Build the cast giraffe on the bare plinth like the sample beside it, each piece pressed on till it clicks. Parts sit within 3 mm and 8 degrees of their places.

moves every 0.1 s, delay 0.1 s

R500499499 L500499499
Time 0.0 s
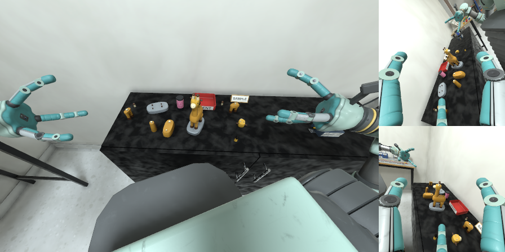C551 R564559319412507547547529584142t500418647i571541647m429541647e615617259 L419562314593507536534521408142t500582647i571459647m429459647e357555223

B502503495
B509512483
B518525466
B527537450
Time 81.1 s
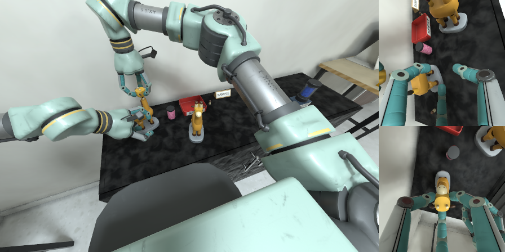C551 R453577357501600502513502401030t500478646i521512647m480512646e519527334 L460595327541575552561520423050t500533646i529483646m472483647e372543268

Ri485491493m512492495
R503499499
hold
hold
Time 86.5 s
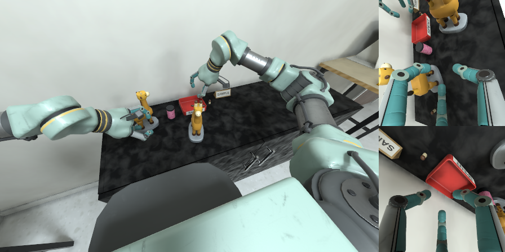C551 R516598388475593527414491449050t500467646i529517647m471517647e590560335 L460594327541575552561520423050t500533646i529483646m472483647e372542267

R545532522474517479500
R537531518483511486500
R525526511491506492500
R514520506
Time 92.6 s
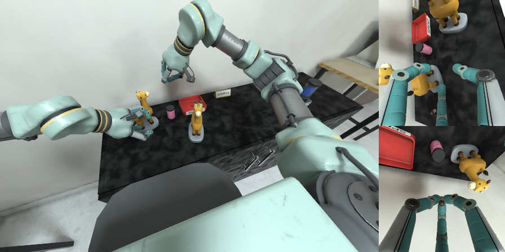C551 R475572371457587523410461479006t500488646i509506646m491506646e567554342 L460594327541575552561520423050t500533646i529483646m472483647e372542267

R448477474480503468500
R452481476484503471500
R456489479488502476500
R461499481492502483500
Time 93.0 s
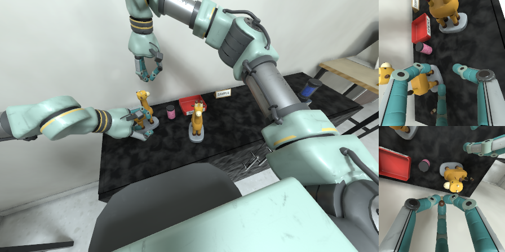C551 R460566363489599503401489487006t500488646i509506646m491506646e534531340 L460594327541575552561520423050t500533646i529483646m472483647e372542268

R470508485496501489500
R482513490
R492514495
R499511498
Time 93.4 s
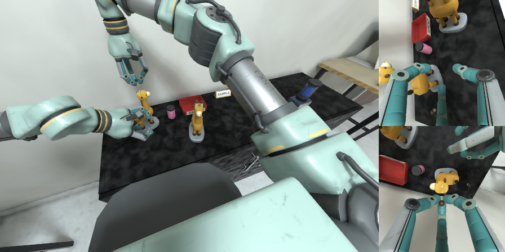C551 R452568359502600498401501489006t500488646i509506646m491506646e514525332 L460594327541575552561520423050t500533646i529483646m472483647e373542268

R501508499
hold
hold
hold
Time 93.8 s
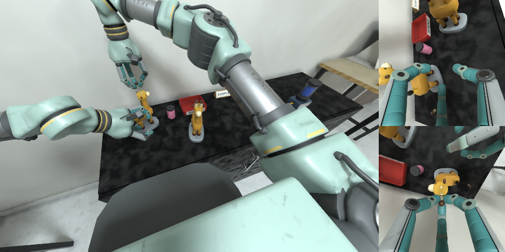C551 R451570359502600498401502489006t500488646i509506646m491506646e513527332 L460594327541575552561520423050t500533646i529483646m472483647e373542268

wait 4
R503499499
hold
R504500499
hold
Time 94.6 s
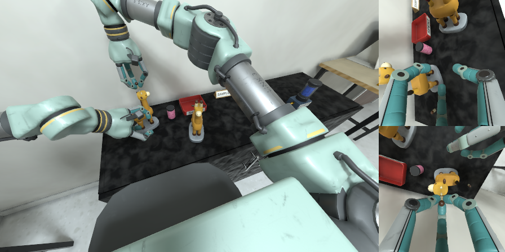C551 R451571359502600498401502489006t500488646i509506646m491506646e514527332 L460594327541575552561520423050t500533646i529483646m472483647e373542268

Ri495496497m504497498
R502499499
hold
hold
hold
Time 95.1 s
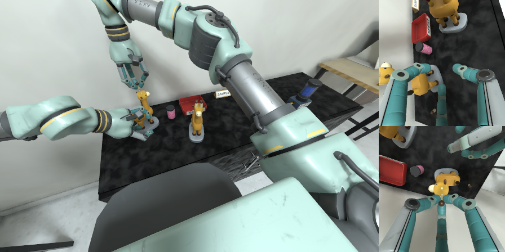C551 R452571359502600498401501489006t500488646i509506646m490505646e514527332 L460594327541575552561520423050t500533646i529483646m472483647e373542268

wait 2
R502499498
R502500497
R502502496
R502504497
R502505498
R502506498
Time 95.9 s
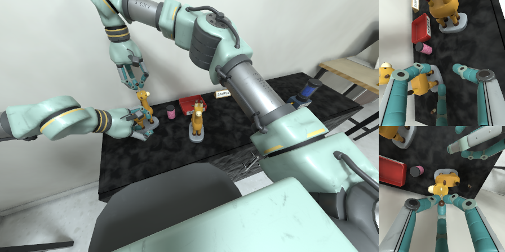C551 R452571358502600498401502489006t500488646i509506646m490505646e515528333 L460594327541575552561520423050t500533646i529483646m472483647e373542268

R502507499
R502507498
R502507499
R502507499
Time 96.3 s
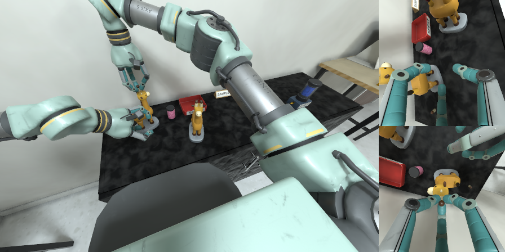C551 R452574358502600498401502489006t500488646i509506646m490505646e515529334 L460594327541575552561520423050t500533646i529483646m472483647e373542268

R502507499
R501507499
R501508499
R501509499i495496497m505498498
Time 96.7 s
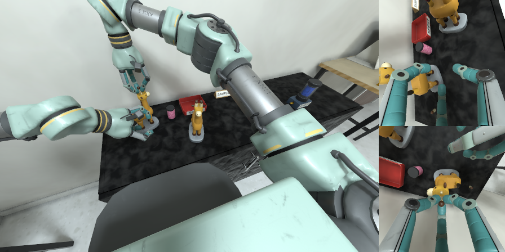C551 R452575358502600498401501489006t500488646i509505646m490505646e515531334 L460594327541575552561520423050t500533646i529483646m472483647e372542268

R501511499i494495497m506497497
R502513499500500500500t500505498i493495496
R502515499t500506498i492495496m507496497
R501499500t500506498m508495496
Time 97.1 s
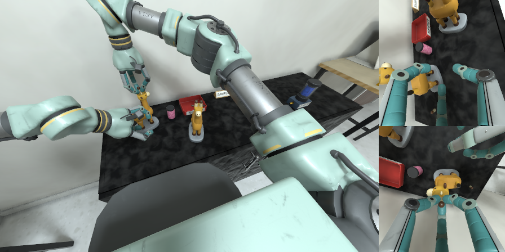C551 R452576359501600499401501489006t500489645i509505645m491505645e515531335 L460594327541575552561520423050t500533646i529483646m472483647e372542268

hold
hold
R501500499t500507497
hold
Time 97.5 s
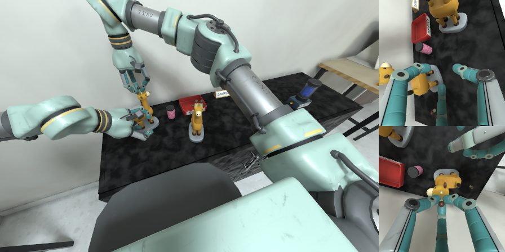C551 R452576358502600498401501489006t500488646i509505646m491505645e515531334 L460594327541575552561520423050t500533646i529483646m472483647e372542268

hold
R501499498t500506497i492496496m506497497 L492494502501498499500
R501498499t500502499i497498499m503498499 L481492507502494496500
R501497499t500499500i501500500m499500500 L463496514504484491500
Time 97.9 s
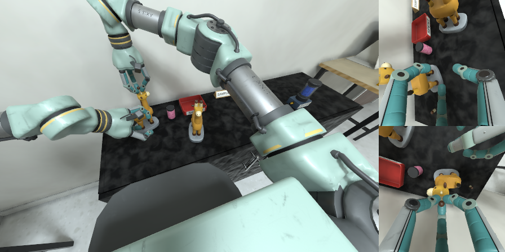C551 R452575358502600498401501489006t500488646i509505646m491505646e515531334 L460594327541575552561520424050t500533646i529483646m472483647e372542267

R501494499t500498500i502501500m498501500 L448504519504473486500
R503482499501500502500t500497500i503501500m497501500 L438513523501463482500
R505470498502499504500t500496500i503502500m497502500 L435519524494458480500
R511464497505497512500t500489500i509505500m491506500 L444519522485461485500
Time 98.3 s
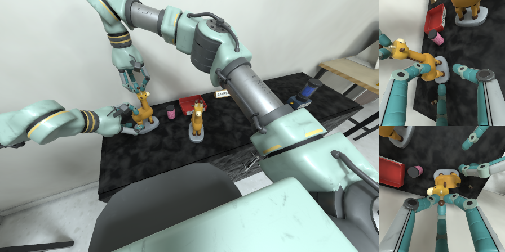C551 R452574358501600498401501489010t500486646i511506646m489506646e515530334 L447594332537568563578514439050t500533646i529483646m472483647e366548258

R518466495508495521500t500482500i516509500m484510500 L456516519477467491500
R524472495511493528500t500476500i522513500m478513500 L467513515470474497500
R528477495515491534500t500481500i519511501m481511501 L474511514465478502500
R531480494519489538500 L476511513461480505500
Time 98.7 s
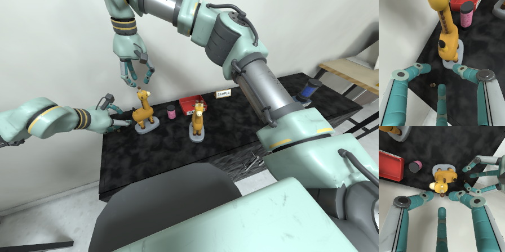C551 R455565358486599505402487484042t500469647i525514646m476514646e529529338 L431600339523576561595495471050t500533646i529483646m472483647e366551257

R534482491524487541500 L475512513458481508500
R540482489529484540500m497501500 L475513513456482509500
R552481486534478529500 L476516513461485509500
R565480484539474513500 L478519512469488507500
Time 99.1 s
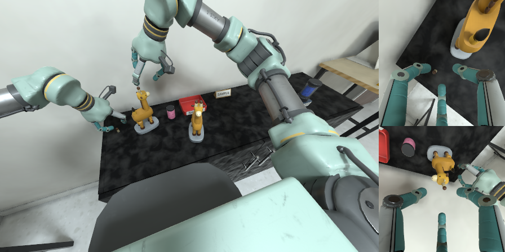C551 R462559356448583521417456467068t500457647i537521647m464521647e554545344 L422605342508596528600493493050t500533646i529483646m472483647e374542270

R577480481538471494500 L483519508480492505500
R581483479533472480500 L489518504
R573487481523477478500 L494514500
R559492485513484482500 L498510499
